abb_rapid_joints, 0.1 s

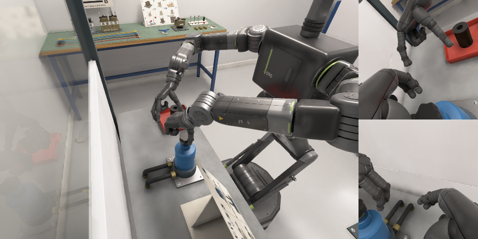R joints 72 48 -77 107 -113 41 -112, 506 -64 196, -8 64 -76, 99 12 0, 96, tips 15 -11 123, 24 105 124, 6 105 125, -10 40 66, -21 39 60. L joints 110 33 -117 92 116 -37 -16, 510 64 201, 0 0 -100, -44 90 0, 64, tips 16 -4 124, 23 -84 125, 6 -84 126, -10 -40 66, -22 -39 60. Torso joints 337. Base. Camera 680 515 709, -26 -70 -66, -94 34 0
T_ROB_R: MoveAbsJ [72.0,48.3,-76.6,106.6,-112.9,41.1,-111.7], vmax, fine, tool0;
T_ROB_R: g_MoveTo 96.0;
T_ROB_R: Set_thumb [14.7,-10.8,123.4];
T_ROB_R: Set_index [23.6,104.6,124.4];
T_ROB_R: Set_middle [6.3,104.7,125.4];
T_ROB_R: Set_ring [-10.0,40.5,65.7];
T_ROB_R: Set_little [-21.0,38.6,59.8];
T_ROB_L: MoveAbsJ [109.6,32.8,-117.4,92.4,115.7,-36.9,-16.3], vmax, fine, tool0;
T_ROB_L: g_MoveTo 64.3;
T_ROB_L: Set_thumb [16.4,-4.5,124.3];
T_ROB_L: Set_index [23.3,-83.8,124.9];
T_ROB_L: Set_middle [6.3,-83.9,125.5];
T_ROB_L: Set_ring [-9.8,-40.1,66.0];
T_ROB_L: Set_little [-21.6,-39.2,59.8];
Set_torso [336.5];
Set_base [0.0,0.0,0.0];

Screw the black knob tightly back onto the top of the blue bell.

T_ROB_R: MoveAbsJ [71.9,48.3,-76.6,106.5,-112.8,41.0,-111.9], vmax, fine, tool0;
T_ROB_R: Set_thumb [14.7,-11.0,123.7];
T_ROB_R: Set_index [23.8,105.5,124.6];
T_ROB_R: Set_middle [6.3,105.4,125.3];
T_ROB_R: Set_ring [-10.0,40.6,65.6];
T_ROB_R: Set_little [-20.7,38.6,59.9];
T_ROB_L: MoveAbsJ [110.5,27.7,-120.2,87.5,115.3,-34.5,-9.6], vmax, fine, tool0;
T_ROB_L: g_MoveTo 50.9;
T_ROB_L: Set_thumb [14.4,-10.5,124.3];
T_ROB_L: Set_middle [6.3,-84.6,125.3];
T_ROB_L: Set_ring [-9.8,-40.1,65.6];
T_ROB_L: Set_little [-21.4,-39.2,59.9];
Set_base [-0.2,-0.1,0.0];
